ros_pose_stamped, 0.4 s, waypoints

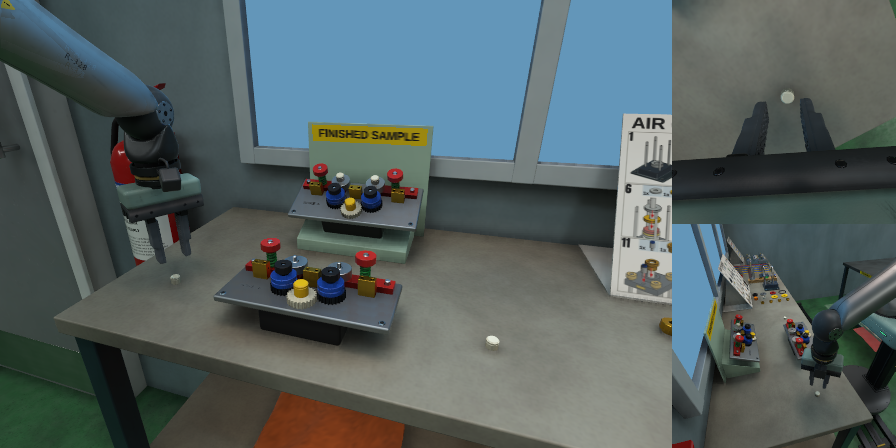R 536 295 62, 0 0 -100, -86 52 0, 30. Base. Camera 92 -137 345, 87 29 -39, 31 -95 -1
pose: {position: {x: 0.5363, y: 0.2947, z: 0.0621}, orientation: {x: 0.491, y: -0.871, z: -0.001, w: 0.000}}
gripper: {position: 0.0302}
base: {forward: 0.0000, left: 0.0000, turn_left: 0.000}

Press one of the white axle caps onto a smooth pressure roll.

pose: {position: {x: 0.5358, y: 0.3007, z: 0.0589}, orientation: {x: 0.500, y: -0.866, z: -0.001, w: 0.000}}
base: {forward: 0.0000, left: -0.0001, turn_left: 0.000}
